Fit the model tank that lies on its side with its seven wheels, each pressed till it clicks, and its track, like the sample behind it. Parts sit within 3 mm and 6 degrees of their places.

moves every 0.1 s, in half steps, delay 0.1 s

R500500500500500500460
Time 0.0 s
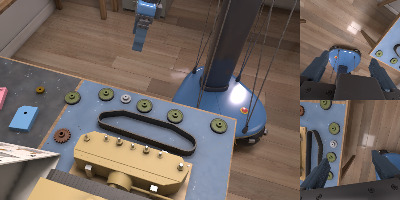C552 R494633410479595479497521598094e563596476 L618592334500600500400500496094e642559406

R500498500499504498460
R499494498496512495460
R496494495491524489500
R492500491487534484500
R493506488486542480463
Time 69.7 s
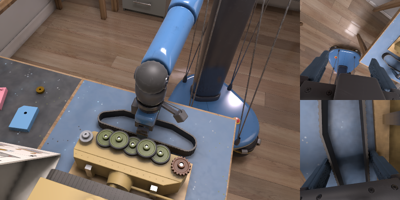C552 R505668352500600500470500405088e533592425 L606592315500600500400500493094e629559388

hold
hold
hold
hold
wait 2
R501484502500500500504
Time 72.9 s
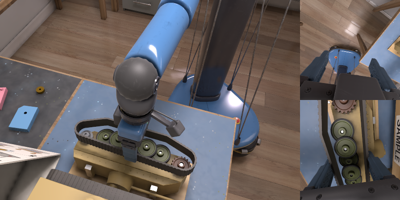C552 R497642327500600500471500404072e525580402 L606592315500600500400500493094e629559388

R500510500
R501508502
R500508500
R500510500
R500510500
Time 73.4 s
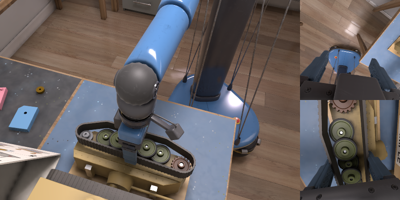C552 R497646327500600500471500404072e525580402 L606592315500600500400500493094e629559388

R501510502
R500510500
R500508500
R500504500
hold
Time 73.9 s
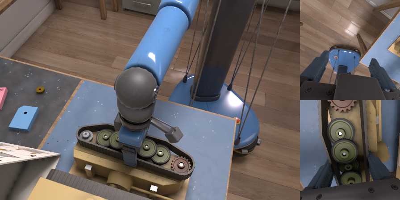C552 R497648327500600500471500404072e525579401 L606592316500600500400500493094e629559388

hold
R501504502500500500513
hold
R501502502
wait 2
R500498500
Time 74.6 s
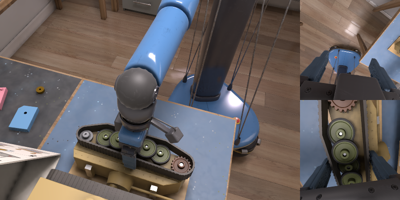C552 R497649327500600500471500404085e525579402 L606592315500600500400500493094e629559388

hold
hold
hold
R500486500
R500468500498500501500
R501446504494500502500
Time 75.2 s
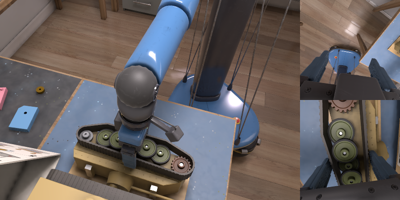C552 R497647327500600500471499404085e525580402 L606592315500600500400500493094e629559388

R503426510488500504500
R507422525482500506500
R512430539479500509500
R520448558476500508500
R526466573475500510500
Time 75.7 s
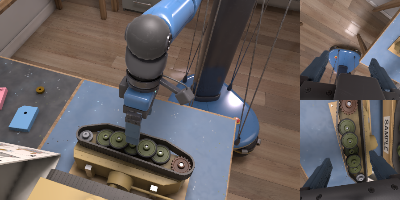C552 R499629332494599486471485405085e529587413 L606592315500600500400500493094e629559388

R530474578475500510500
R530474575475500510500
R526478563481500507500
R520486548488500504500
R510494525494500502500
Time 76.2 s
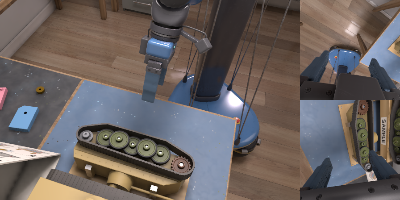C552 R507620352486592463474460412085e540596442 L606592316500600500400500493094e629559388

R502502509
hold
hold
hold
hold
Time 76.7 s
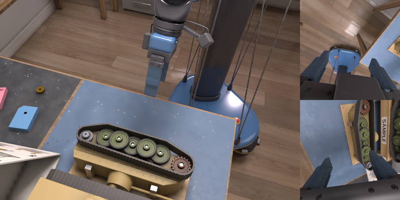C552 R507620354485591461474459413085e542596447 L606592315500600500400500493094e629559388

R501498502
hold
hold
hold
hold
hold
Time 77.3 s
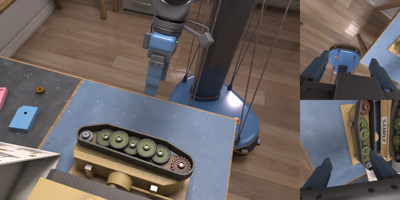C552 R507620354485591461474459413085e542596447 L606592315500600500400500493094e629559388

hold
hold
hold
hold
hold
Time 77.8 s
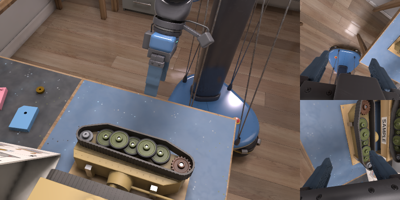C552 R507620355485591461474459413085e542596447 L606592316500600500400500493094e629559388

hold
hold
hold
hold
hold
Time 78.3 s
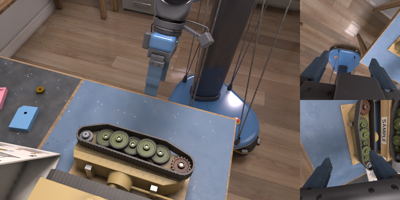C552 R507620355485591461474459413085e542596447 L606592315500600500400500493094e629559388

done
